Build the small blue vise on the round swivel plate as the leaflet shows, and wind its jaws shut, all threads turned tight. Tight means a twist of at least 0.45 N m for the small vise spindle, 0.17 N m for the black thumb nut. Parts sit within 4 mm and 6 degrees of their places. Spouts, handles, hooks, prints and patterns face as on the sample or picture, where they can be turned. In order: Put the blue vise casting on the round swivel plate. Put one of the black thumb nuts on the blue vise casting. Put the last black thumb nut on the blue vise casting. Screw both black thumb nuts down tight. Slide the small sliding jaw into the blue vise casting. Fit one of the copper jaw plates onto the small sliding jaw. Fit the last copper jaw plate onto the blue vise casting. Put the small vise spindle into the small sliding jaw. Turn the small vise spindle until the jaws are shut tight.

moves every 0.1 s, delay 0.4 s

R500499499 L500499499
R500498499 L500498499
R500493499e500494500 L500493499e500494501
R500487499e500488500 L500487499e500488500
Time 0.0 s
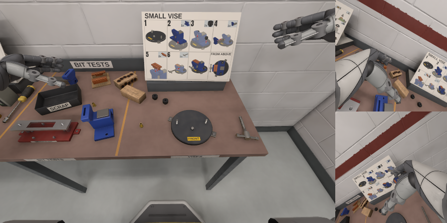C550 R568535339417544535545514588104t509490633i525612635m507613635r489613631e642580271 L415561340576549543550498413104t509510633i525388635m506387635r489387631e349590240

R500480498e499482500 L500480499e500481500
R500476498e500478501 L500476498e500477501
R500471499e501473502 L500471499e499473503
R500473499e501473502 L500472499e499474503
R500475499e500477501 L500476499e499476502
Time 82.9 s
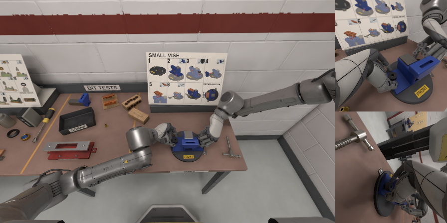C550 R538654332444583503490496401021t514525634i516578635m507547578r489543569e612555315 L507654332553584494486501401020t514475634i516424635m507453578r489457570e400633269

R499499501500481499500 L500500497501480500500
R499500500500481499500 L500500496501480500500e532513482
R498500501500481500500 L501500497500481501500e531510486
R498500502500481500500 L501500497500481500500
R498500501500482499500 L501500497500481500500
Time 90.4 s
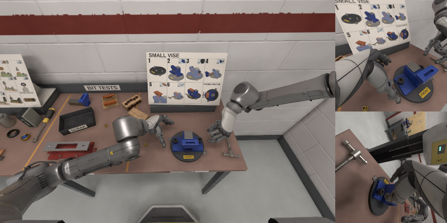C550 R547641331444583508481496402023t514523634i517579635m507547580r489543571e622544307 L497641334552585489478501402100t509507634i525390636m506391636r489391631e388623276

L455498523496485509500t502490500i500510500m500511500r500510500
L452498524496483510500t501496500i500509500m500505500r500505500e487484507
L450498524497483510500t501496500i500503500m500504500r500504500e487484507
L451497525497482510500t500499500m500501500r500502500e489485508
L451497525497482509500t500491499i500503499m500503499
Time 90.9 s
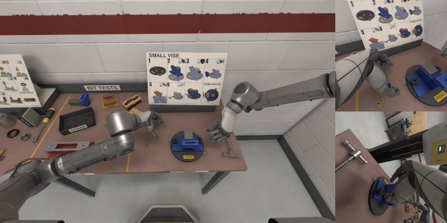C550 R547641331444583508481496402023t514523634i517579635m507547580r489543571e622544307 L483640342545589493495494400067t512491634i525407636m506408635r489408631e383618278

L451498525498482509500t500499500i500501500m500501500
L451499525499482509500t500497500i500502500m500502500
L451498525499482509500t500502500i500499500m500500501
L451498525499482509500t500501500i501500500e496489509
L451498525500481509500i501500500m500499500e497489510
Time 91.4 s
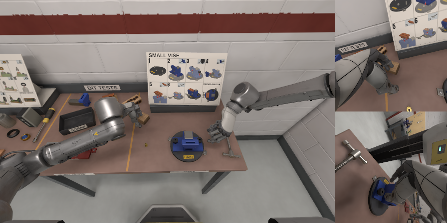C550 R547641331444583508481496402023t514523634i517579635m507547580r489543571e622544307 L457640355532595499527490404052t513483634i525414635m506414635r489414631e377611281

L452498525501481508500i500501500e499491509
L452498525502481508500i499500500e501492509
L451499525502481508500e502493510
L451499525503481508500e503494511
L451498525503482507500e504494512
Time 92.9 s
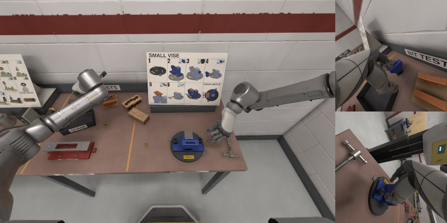C550 R547641331445583508481496402023t514523634i517579635m507547580r489543571e622544307 L381639396487598518594518471054t513484634i524414636m506414635r489414631e380599296

hold
hold
hold
hold
hold
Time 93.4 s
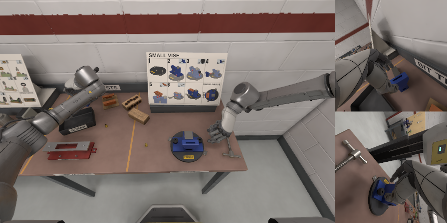C550 R547641331445583508481496402023t514523634i517579635m507547580r489543571e622544307 L370639401481596520596523485054t513484634i524414636m506414635r489414631e384597300

L500502499t501497500i500504500m500504500r500503500
L500505500t501495500i500505500m500505500r500505500
L499510500i500505500m500505500r500505500
L499514501t501496500i500504500m500504500r500504500
L498517501m500501500
L498517501t501488498i500507499m500504499
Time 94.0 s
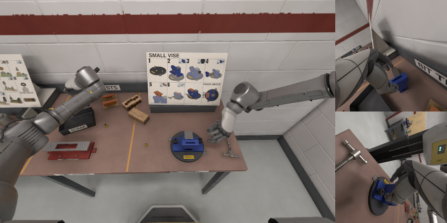C550 R547641331444583508481496402023t514523634i517579635m507547580r489543571e622544307 L370640401480596520596523485050t513483634i524416636m506416635r489415631e384598300

L499515500t500499500i501500500m500501500
L499512500t500496500i500503500m500502500
L499508500t499505501i500497500m500499500
L499504499m500499500
L500502499
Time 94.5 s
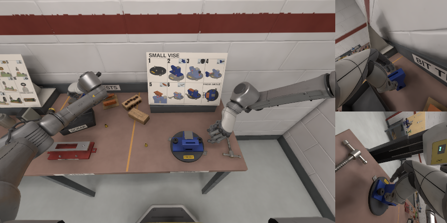C550 R547641331445583508481496402023t514523634i517579635m507547580r489543571e622544307 L370648402480596520596523485033t515472633i525424635m506422635r489420631e387601300

L500500499
hold
hold
hold
Lt500499500i500501500m500501500r500502500
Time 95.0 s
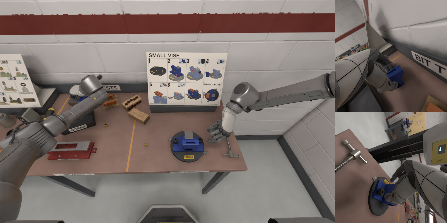C550 R547641331445583508481496402023t514523634i517579635m507547580r489543571e622544307 L369651403480596520596523485039t514477634i525421635m506421635r489420631e388602300

Lt501495500i500504500m500504500r500505500
Lr500505500
Li500504500m500504500r500505500
Lt500497500i500504500m500504500r500505500
Lt500497500i500504500m500504500r500505500
Lt500497500i500501500m500504500r500505500
Lt501497500i500499500m500505500r500505500
L500499499500501499500t500501500i500501500m501500500r500501500
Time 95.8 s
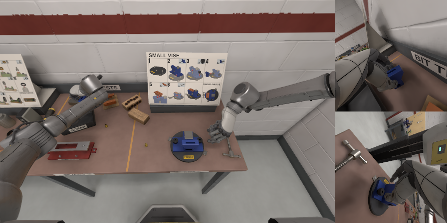C550 R547641331444583508481496402023t514523634i517579635m507547580r489543571e622544307 L369651403480596520596523485030t515472634i525426635m506426635r489426631e388602301

Lt501484495i499510497m500504498r500503499
Lt504467487i498519494m500509496r500506498
Lt505457480i498525491m499513495r500507498
Lt505459480
Lt505459480i497525491m499513495r500507498
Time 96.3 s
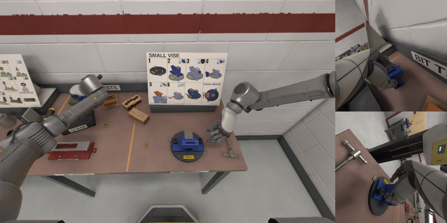C550 R547641331444583508481496402023t514523634i517579635m507547580r489543571e622544307 L369651403481596521596522484026t515471634i525427635m507429635r489431632e388602300

Lt505459481
Lt505459480r500508497
Lt505459480
Lt505459480
L501496498t505459480
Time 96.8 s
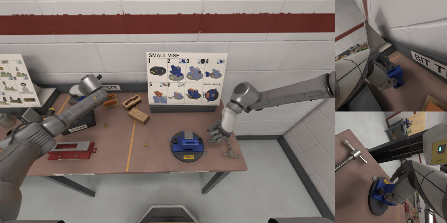C550 R547641331445583508481496402023t514523634i517579635m507547580r489543571e622544307 L369651403481596520596522484022t516467633i526429635m506430635r489431632e388602300

L501493498t505460480
L500487499t504459480
L500480499t504459480e496491504
L501474499501500501500t504459480
L501475498t504459480
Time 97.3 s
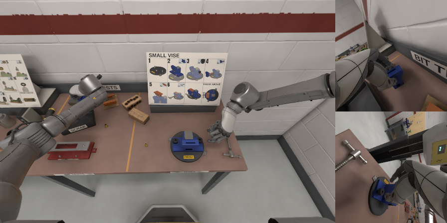C550 R547641330445583508481496402023t514523634i517579635m507547580r489543571e622544307 L369651402482596520596522484022t516467633i524429635m506431635r488432631e387602300

L502477498t504459480
L501483498t504459480
L501489499t504459480
Lt504459480
Lt504459480
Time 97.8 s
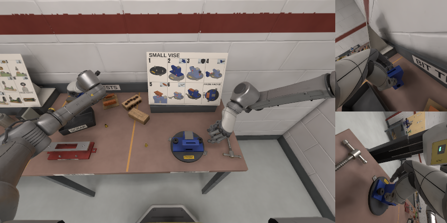C550 R547641330445583508481496402023t514523634i517579635m507547580r489543571e623543306 L370644402482596521596522485022t516468634i524429635m506431635r488432631e385599300

Lt504459480
Lt504459480
Lt504459480
L502494498t504459480
L502494497t504459480
L502494497t503459480
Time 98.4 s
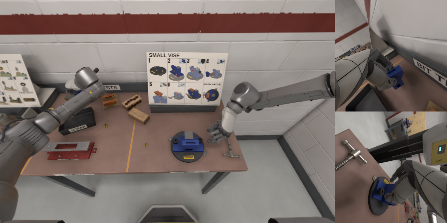C550 R547641330445583508481496402023t514523634i517579635m507547580r489543571e623543306 L369641402482596521596522485022t516468634i524429635m506431635r488432631e384598300

Lt503459480
Lt503459480
Lt503459480
R501499499500501500500 L502494498t503459480
R502498500499502500500 L502493498t503459480
R503497500498505500500 L503491497t503459480
R504495502497508499500 L504488496t503459480
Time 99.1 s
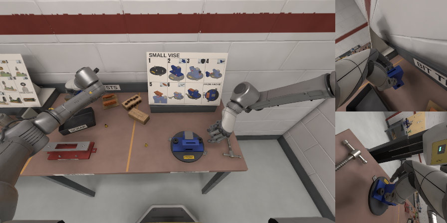C550 R547641330445583508481496402023t514523634i517579635m507547580r489543571e623543306 L370641402482596521596522485022t516468634i524429635m506431635r488432631e384598300

R506492503497512499500 L506486494500500502500t503459480
R507490505496515499500 L508485492500501502500t503459480
R509489505495517499500 L512483489500502501500t503459480
R508489506494519499500 L515481487500503500500t502459480
R508488506494520499500 L518480485500505500500t502459480
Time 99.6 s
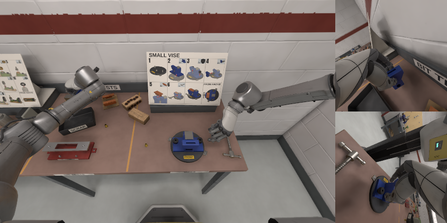C550 R548639332447584510470493405023t514523634i517579635m507547580r489543571e625543304 L371639401481596521596522485022t516468634i524429635m506431635r488432631e384598299

R508488506495519500500 L520481482500506501500t502459480e491499492
R508488506495519500500 L523481480500507501500t502459480e490499491
R509489507495519500500 L525482478500508501500t502459480e491500490
R509489507496520501500 L528484477500510500500t502459480e492502489
R509489506497520501500 L529486477500510500500t502459480e493502490
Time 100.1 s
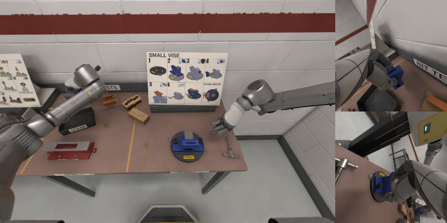C550 R552634336453586518441484421023t514523634i517579635m507547580r489543571e631540297 L378632395482596522595523478022t516468634i524429635m506431635r488432631e379598295

R508489505497520501500 L529488476499510500500t502459480e494503491
R508488506497519502500 L530490476499510501500t502459480e495503492
R508488507497519502500 L530492476500510501500t502459480e496504492
R508488507497520502500 L530493476500510500500t502459480e498504493
R508489506498520503500 L530494476500510500500t502459480e499505493
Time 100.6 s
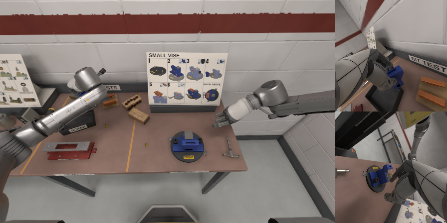C550 R557629341461588527417479448023t514523634i517579635m507547580r489543571e637537288 L392626385486596525590523463022t516468634i524429635m506431635r488432631e374599289

R508489506498520503500 L531495476500510500500t501459480e500505495
R508489506499520503500 L531497476500510501500t501459480e501506496
R508488507499520504500 L531497477500510501500t501459480e502505497
R508488507500519504500 L530496478500509500500t501459480e502505498
R508489507500519504500 L529496478499509500500t501459480e502505499
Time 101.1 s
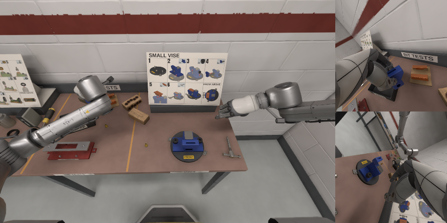C550 R561624345468588534406473481023t514523634i517579635m507547580r489543571e642536278 L407624373491596527582523448022t516468634i524429635m506431635r488432631e372602284

R507490506500519504500 L525496480500508500500t501459480e503505499
R506489505500518505500 L521496483500507500500t501459480e503504500
R506490505501517505500 L517496486500506500500t501459480e503503501
R506491504501515504500 L513496489500504501500t501459480e501503501
R506492504501514504500 L510496491500503501500t501459480e501502501
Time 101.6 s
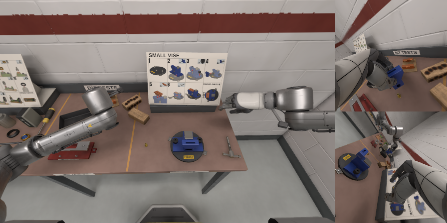C550 R565618350475587542407466514023t514523634i517579635m507547580r489543571e647539267 L422624362495596528572523435022t516468634i524429635m506431635r488432631e373605282

R505491505501515504500 L508496493t501459480e501501502
R506490506502517505500 L506496495500502500500t500459480e500501501
R507490506502517505500 L503495496t500459480e500500501
R507491505502515505500 L501496497t500459480e500499502
R504492504502511504500 Lt500459481e500499502
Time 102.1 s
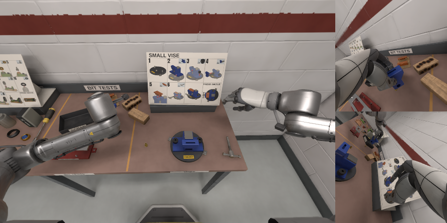C550 R568614353481586548417460539023t514523634i517579635m507547580r489543571e651556254 L429625358497596528567522430022t516468634i524429635m506431635r488432631e374607282

R502495502502508502500 Lt500459481
R501497501 Lt500459480
R501498499501502500500 Lt500459480
R500498499 L500495498t500459480
Lt500459480
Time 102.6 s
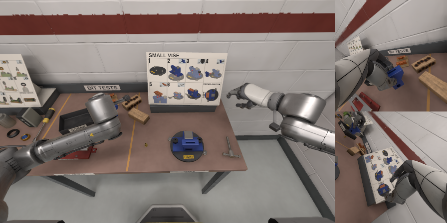C550 R571610356486584553431453556023t514523634i517579635m507547580r489543571e649574247 L430625357498596528567522429022t516468634i524429635m506431635r488432631e374607282

Lt500459480
Lt500459481
Lt500459481
R499499498 L499496499t499459480
Lt499459480
Lt499459480
Lt499459481
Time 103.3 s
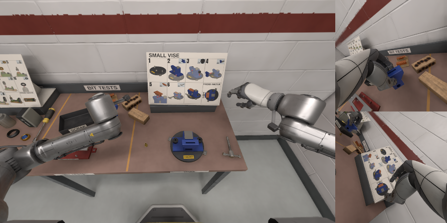C550 R572610357487583554432453556023t514523634i517579635m507547580r489543571e649576246 L430625357498596528567522429022t516468634i524429635m506431635r488432631e375607282

R500498498 Lt499459481
Lt499459481
Lt499459481 B496503493
Lt499459481 B488510481
Lt499460481r500506498 B478519465
Lt499460481 B470527451
Lt499460481 B463533439
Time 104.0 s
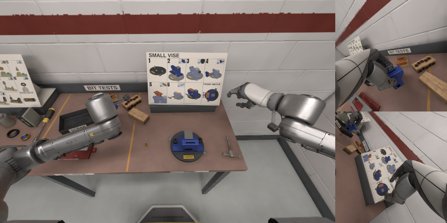C550 R571610357487583554432453556023t514523634i517579635m507547580r489543571e649576245 L429625357498596528567522429022t516468634i524429635m506431635r488432631e374607282

R498498497500500500500 Lt499459481 B458538431
Lt498460481 B455541426
Lt498460481 B454542423
L499497499t498460481 B455541424
Lt498460481 B458539429
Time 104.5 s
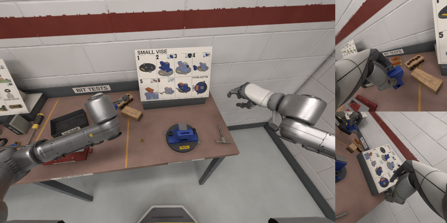C550 R571610356487583554432453556023t514523634i517579635m507547580r489543571e648575239 L429624357498596528567522429022t516468634i524429635m506431635r488432631e374607282

Lt498460481 B463534438
Lt498460481 B469528449
Lt498460481 B477520463
Lt498460481 B486512477
L501496500501500501500t498460481
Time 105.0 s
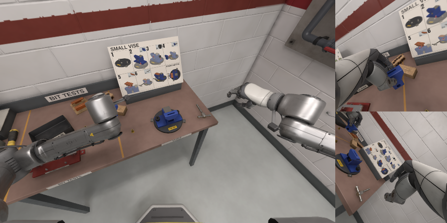C550 R571610357487583554432453556023t514523634i517579635m507547580r489543571e648576242 L429625358498596528567522429022t516468634i524429635m506431635r488432631e374607284

Lt498460481
Lt498460481
Lt497460481
L499494495t497460481
Lt497460481
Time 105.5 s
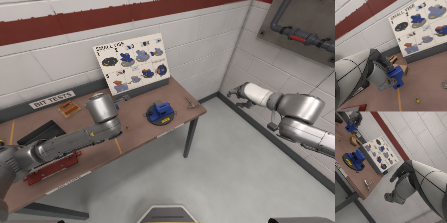C550 R571610357487583554432453556023t514523634i517579635m507547580r489543571e649576248 L430625358497596528567522429022t516468634i524429635m506431635r488432631e375607283

Lt497460481
Lt497460481
Lt497460481
Lt497460481
Lt497460481
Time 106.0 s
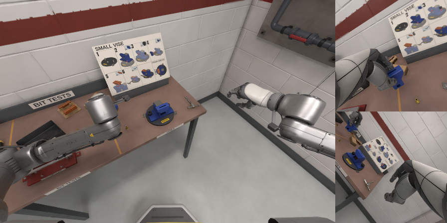C550 R571610356487583554432453556023t514523634i517579635m507547580r489543571e649575247 L429625357497596528567523429022t516468634i524429635m506431635r488432631e374607282

L503496497t497460481
L508497496t497460481
L518498493501502500500t496460481
L527499491501503501500t496460481
L535499488500504501500t496460481e522511514
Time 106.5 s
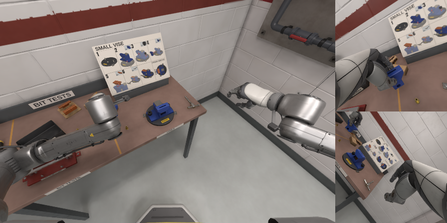C550 R571610356487583554432453557023t514523634i517579635m507547580r489543571e649575246 L430625357497596528567523429022t516468634i524429635m506431635r488432631e375607282

L540499488500504500500t496460481e513487529
L544500487501505499500t496460481e500440556
L546501486501505500500t496460481e505411574
L547502484499504501500t505458479e526415573
L550502482499504501500t505458479e546434562
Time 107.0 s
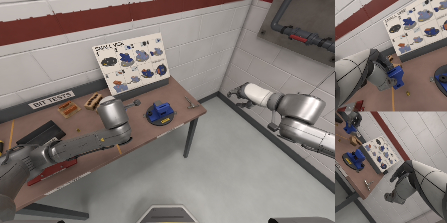C550 R571610356487583554432453557023t514523634i517579635m507547580r489543571e649575246 L442626353498596528563523426022t516468634i524429635m506431635r488432631e381611286

L552503481499505500500t505458479e557450550
L553505481499505500500t505458479e562463540
L552506481499505500500t505458480e565475530
L552506482499505501500t505458480e564485522
L551506484500505501500t505458479e561494514
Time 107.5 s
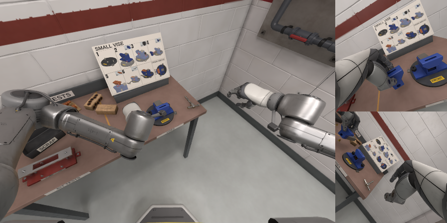C550 R571610356487583554432453557023t514523634i517579635m507547580r489543571e649575246 L470630345501596530556524421022t516468634i524429635m506431635r488432631e398575321

L548505491500505500500t505458479e550499508
L542505498500506500500t505458479e539502503
L531505507500506500500t505458479e524498502
L520505512500505500500t505458479e514497501
L509503514501504499500t505458479e503496501
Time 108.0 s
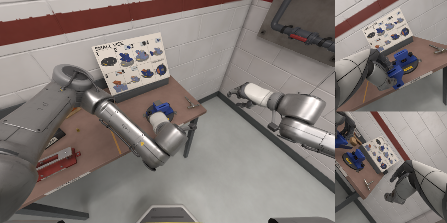C550 R571610356487583554432453557023t514523634i517579635m507547580r489543571e648575246 L497635338503596528549523416022t516468634i524429635m506431635r488432631e429569331

L502501512t505458479e498496501
L497499508t505458479e496495501
L496498504t505458479
Lt505458479
Lt505458479
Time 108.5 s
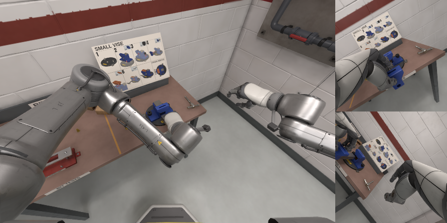C550 R571610356487583554432453557023t514523634i517579635m507547580r489543571e648575246 L507639343506596528542523412022t516468634i524429635m506431635r488432631e436569331

L499496499t505458479
Lt505458479
Lt505458479
L498495499501501500500t505458479
L498495500t505458479
L497495501501502500500t505458479
L497495502t505458479
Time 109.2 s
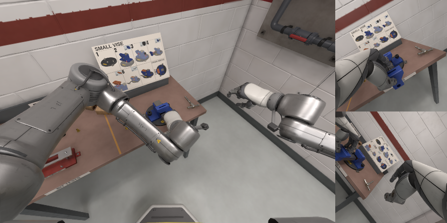C550 R571610356487583554432453557023t514523634i517579635m507547580r489543571e648575246 L506640345506596528543523412022t516468634i524429635m506431635r488432631e435568331

L496495502t505458479
L496495503501501501500t505458479
L496495503t505458479
L496495504t505458479
L496496503t505458479
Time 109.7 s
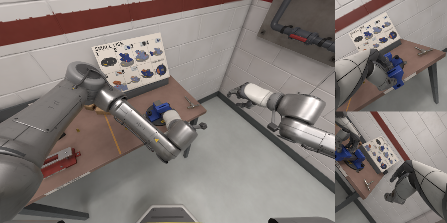C550 R571610356487583554432453557023t514523634i517579635m507547580r489543571e648575246 L506640346507596528541523411022t516468634i524429635m506431635r488432631e433567332

L496496503t505458479
L496495503t505458479
L496495504t505458479
L496495504t505458479
L496496504t505458479
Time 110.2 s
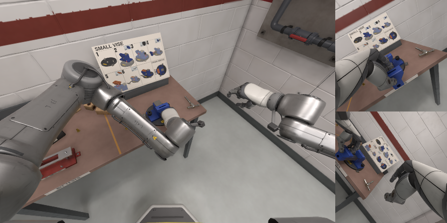C550 R571610356487583554432453557023t514523634i517579635m507547580r489543571e648575246 L504640349506596528540523411022t516468634i524429635m506431635r488432631e432566332

L496496503t505458479
L496496503t505458480e498494501
L496496503t505458480e498494501
L496495504t505458479e497497500
L497495504t505458479e497498500
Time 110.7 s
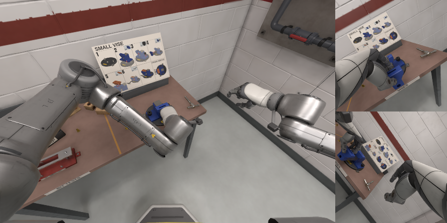C550 R571610356487583554432453557023t514523634i517579635m507547580r489543571e648575246 L503640352507596528540523411022t516468634i524429635m506431635r488432631e430565332

L497495503t505458479e497498500
L496496503t505458480e497495501
L496496503t505458479e497495501
L496495504501500500500t505458479e497498500
L496495504t505458479e497497500
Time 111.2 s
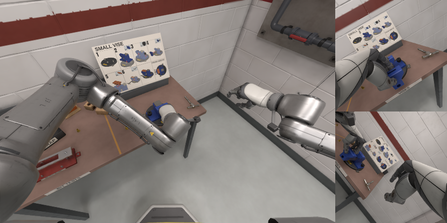C550 R571610356487583554432453557023t514523634i517579635m507547580r489543571e648576246 L501640354507596528540523411022t516468634i524429635m506431635r488432631e428565332

L496496504t505458479e497497500
L496496503t505458480e498498500
L497495502t505458480e499498500
L498495501t505458479e498498500
Lt505458479e501496501
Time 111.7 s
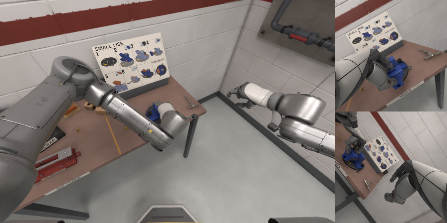C550 R571610356487583554432453557023t514523634i517579635m507547580r489543571e649575246 L500640357507596528540523411022t516468634i524429635m506431635r488432631e426563332

Lt505458479
L499496498t505458480
Lt505458480
Lt505458479
Lt505459481i498523491m500511495
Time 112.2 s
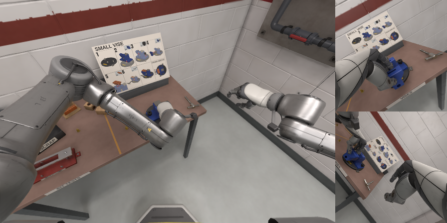C550 R571610356487583554432453557023t514523634i517579635m507547580r489543571e649575246 L499640358507596528540523411022t516468634i524429635m506431635r488432631e426563332

L499498499500500500500t502479494i499512497m500506498r500503499
L499498498t500501500i500500501m500501500r500499500
Li500499500m500499500
L499496497r500499500
Lt500499499i500499499m500499499r500499500
L500499498t500500499i500499500m500499500r500498500
